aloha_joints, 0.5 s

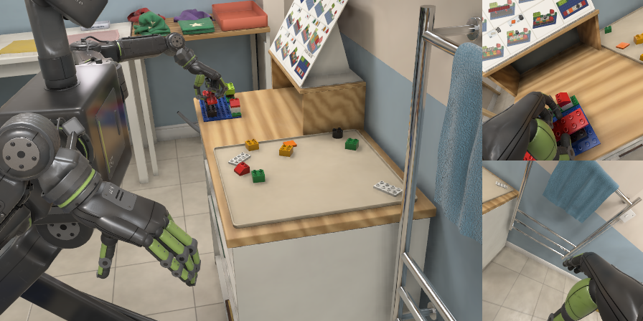R joints 117 114 -68 129 -79 97 -164, 240 -439 243, 0 0 -100, 100 0 0, 96, tips 15 -12 123, 21 106 124, 4 106 125, -13 107 122, -28 104 102. L joints 94 117 -98 84 116 -57 -28, 259 647 54, 3 -20 -98, -99 -16 1, 16, tips 17 -25 107, 18 -67 108, 6 -45 62, -10 -44 56, -22 -42 51. Torso joints 301. Base. Camera 391 -976 679, -3 88 -47, 100 0 -6
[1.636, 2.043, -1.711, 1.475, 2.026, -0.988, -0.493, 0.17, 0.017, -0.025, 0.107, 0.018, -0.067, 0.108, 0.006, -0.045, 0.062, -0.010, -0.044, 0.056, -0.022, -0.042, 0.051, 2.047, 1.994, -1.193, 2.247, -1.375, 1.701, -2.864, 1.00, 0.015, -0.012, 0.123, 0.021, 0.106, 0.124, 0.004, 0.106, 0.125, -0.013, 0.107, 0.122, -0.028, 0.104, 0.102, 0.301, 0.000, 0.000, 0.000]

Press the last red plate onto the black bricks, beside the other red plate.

[1.653, 2.036, -1.769, 1.438, 2.050, -0.962, -0.545, 0.01, 0.017, -0.029, 0.105, 0.018, -0.061, 0.106, 0.006, -0.045, 0.063, -0.010, -0.043, 0.056, -0.022, -0.042, 0.051, 2.047, 1.995, -1.193, 2.248, -1.375, 1.701, -2.863, 1.00, 0.015, -0.012, 0.123, 0.021, 0.106, 0.124, 0.004, 0.106, 0.125, -0.013, 0.107, 0.122, -0.028, 0.104, 0.102, 0.301, 0.000, 0.000, 0.000]
